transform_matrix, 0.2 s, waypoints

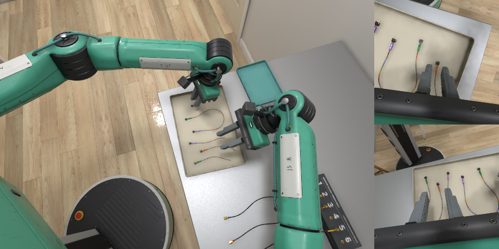R 578 -202 92, -58 46 -67, 61 79 0, 30. L 646 -39 42, -28 17 -94, 48 88 1, 17. Camera 401 -262 685, 23 27 -93, 65 -76 -6
right matrix: -0.530 0.615 -0.584 0.578 0.412 0.789 0.457 -0.202 0.742 0.001 -0.671 0.092; gripper: 0.030
left matrix: -0.829 0.482 -0.282 0.646 0.453 0.876 0.166 -0.039 0.328 0.010 -0.945 0.042; gripper: 0.017

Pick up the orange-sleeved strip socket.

right matrix: -0.529 0.615 -0.584 0.577 0.412 0.789 0.457 -0.203 0.742 0.001 -0.671 0.092
left matrix: -0.832 0.475 -0.285 0.644 0.446 0.880 0.165 -0.038 0.329 0.010 -0.944 0.032
